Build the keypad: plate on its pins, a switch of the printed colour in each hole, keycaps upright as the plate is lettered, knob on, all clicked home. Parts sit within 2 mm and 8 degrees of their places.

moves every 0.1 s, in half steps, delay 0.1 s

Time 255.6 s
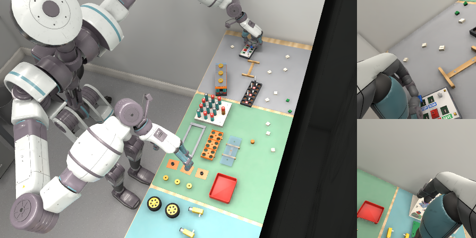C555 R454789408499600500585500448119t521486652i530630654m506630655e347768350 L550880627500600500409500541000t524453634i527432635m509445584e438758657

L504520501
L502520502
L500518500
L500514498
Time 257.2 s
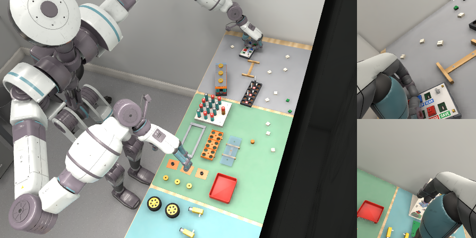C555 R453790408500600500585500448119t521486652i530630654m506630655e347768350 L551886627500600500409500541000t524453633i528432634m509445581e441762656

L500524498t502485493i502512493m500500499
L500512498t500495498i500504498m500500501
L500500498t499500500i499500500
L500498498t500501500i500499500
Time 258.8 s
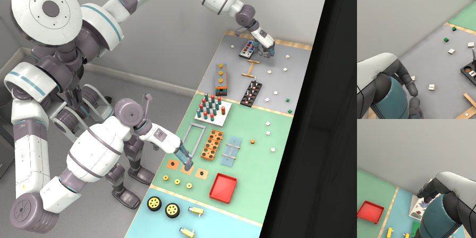C555 R454789408499600500585500448119t521486652i530630654m506630655e347768350 L563871594500600500413500549000t524454633i527429635m509446592e447768651

L537502390500510500500e549546451
L539502392500508500500
L539500390500508498500
L537500390500510498500
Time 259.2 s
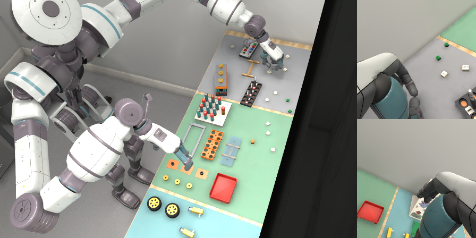C555 R454789408499600500585500448119t521486652i530630654m506630655e347768350 L571871571499600500416499555000t524454633i527429635m509446592e457778641

L537502392500510500500
L539502392500510500500
L537504390500508498500e551536420
L537510390500508498500e546530417
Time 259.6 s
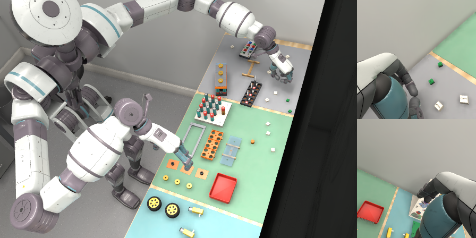C555 R454789409499600500585500448119t521486652i530630654m506630655e347768350 L578871549499600500420499560000t524454633i527429635m509446592e467788627

L538518394502508498500
L533534403502508498500
L530544416500506498500
L520548447
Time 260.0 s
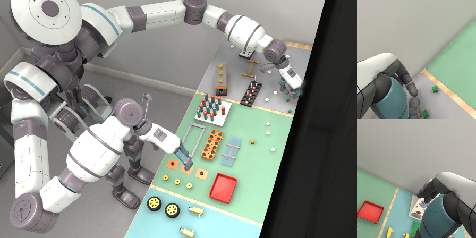C555 R454789408499600500585500448119t521486652i530630654m506630655e347768350 L586874527499600500424499565000t524454633i527429635m509446592e476794609

L509542474
L503526495
hold
hold
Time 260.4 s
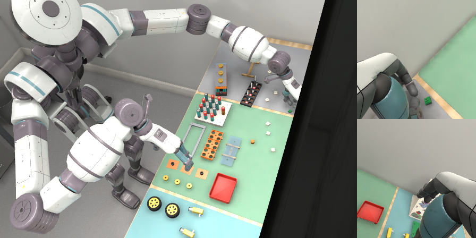C555 R454790408499600500585500448119t521486652i530630654m506630655e347768350 L589883519499600500425500566000t524454633i527429635m509446592e479800599

hold
L492514489
L486526482
L487532484
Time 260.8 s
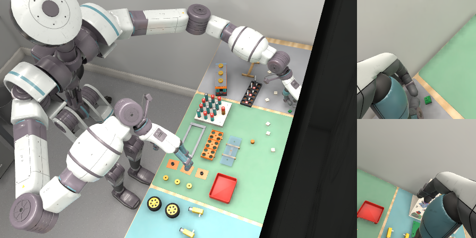C555 R454789408500600500585500448119t521486652i530630654m506630655e347768350 L588883519500600500425500566000t524454633i527429635m509446592e479800599

L492526491502498500500
L495516497
L498508498500500500500
hold
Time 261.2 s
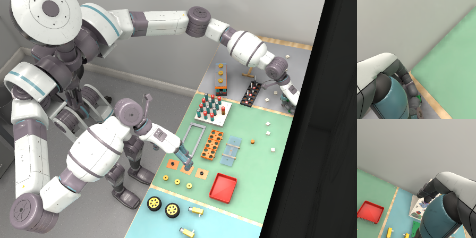C555 R454789408499600500585500448119t521486652i530630654m506630655e347768350 L586889516500600501424499565000t524454633i527429635m509446592e478803598

Lt500499500i500501500
Lt500496500i501504500
hold
Lt500500499i500501500
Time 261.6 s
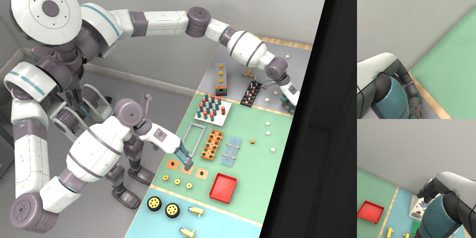C555 R454789408499600500585500448119t521486652i530630654m506630655e347768350 L586889516500600500424500565000t524454633i527430635m509446592e478803598

Lt501498498i500501498m500500498
Lt501497498i500502498m500501496
hold
Lm500500496
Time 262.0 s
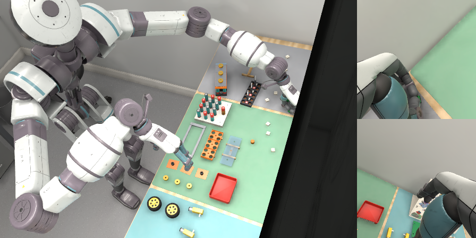C555 R454789408499600500585500448119t521486652i530630654m506630655e347768350 L586889516500600500424500565000t524453633i527431634m509446591e478803598

Lm500500496
Lm500500496
Lm500500496
hold
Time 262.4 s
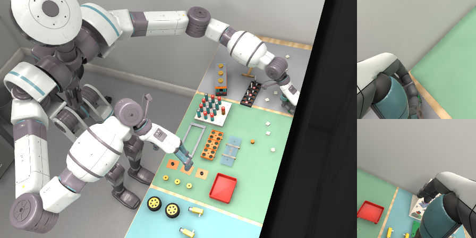C555 R454789408499600500585500448119t521486652i530630654m506630655e347768350 L586889516500600500424500565000t524453633i527431634m509446586e478803598

Lm500500496
hold
L500500500
Lt500497499m500499498
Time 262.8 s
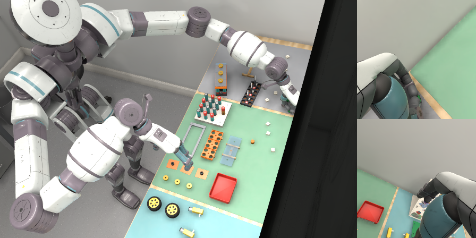C555 R454789408499600500585500448119t521486652i530630654m506630655e347768350 L586889516500600500424500565000t524453633i527431634m509446581e478803598

hold
hold
Lm500498499
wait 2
L500482502e504484507
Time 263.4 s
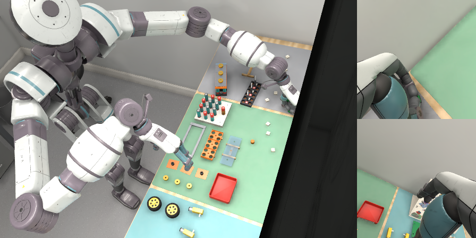C555 R454789408499600500585500448119t521486652i530630654m506630655e347768350 L586889516500600500424500565000t524453633i527431635m509444578e478803598

L499462506
L493438524
L481434545500498500500
L472440573500494500500
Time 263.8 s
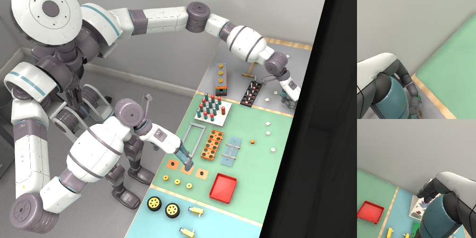C555 R454790408499600500585500448119t521486652i530630654m506630655e347768350 L585880519500600500424500565000t524453633i527431635m509444578e478798602

L465454591500492502500
L461472602498492502500
L460480604498492502500
L460490606500492502500
